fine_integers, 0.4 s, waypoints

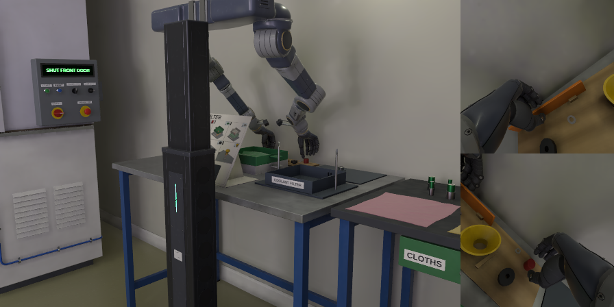R 637 65 913, 11 2 -99, 97 19 12, 37, tips 15 22 124, 21 73 125, 4 74 125, -13 75 121, -28 77 110. L 662 323 904, 14 -1 -99, -99 5 -14, 19, tips 15 -30 124, 21 -64 125, 4 -64 125, -12 -65 122, -27 -67 109. Base. Camera -994 -1153 1270, 67 72 -17, 73 -68 -1
63727,6537,91278,19489,23647,1395,3652,1523,2216,12418,2061,7330,12531,439,7405,12509,-1253,7490,12136,-2752,7677,10952,66203,32338,90399,-20994,22021,-1517,1912,1496,-2988,12449,2091,-6375,12517,414,-6425,12513,-1241,-6458,12174,-2736,-6680,10941,0,0,0

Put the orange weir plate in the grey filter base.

64120,6819,90864,19459,23651,1404,3896,1529,1982,12426,2113,7422,12529,435,7395,12512,-1255,7506,12134,-2747,7638,10952,66192,32260,89576,-20885,22108,-1531,2053,1464,-2913,12452,2094,-6376,12516,412,-6382,12475,-1243,-6451,12176,-2734,-6663,10939,2,-10,0
